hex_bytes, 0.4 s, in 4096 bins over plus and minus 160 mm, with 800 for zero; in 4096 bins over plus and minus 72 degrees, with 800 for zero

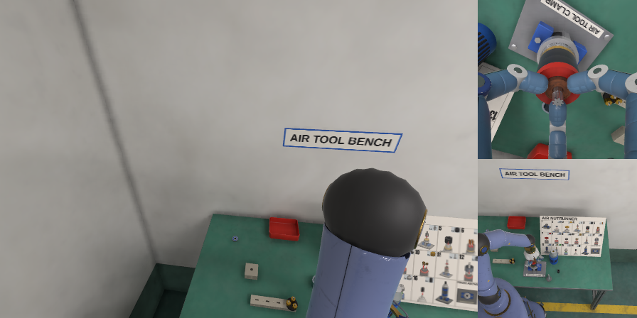R 328 657 306, 0 100 0, -99 0 14, 22, tips 0 -19 132, 16 10 132, -17 10 132. Base. Camera 789, 0 50 86, 100 0 0

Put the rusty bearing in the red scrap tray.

80980578D8017FF7F9F6680081B7FB7DE7ED7F18237E97F6800800800
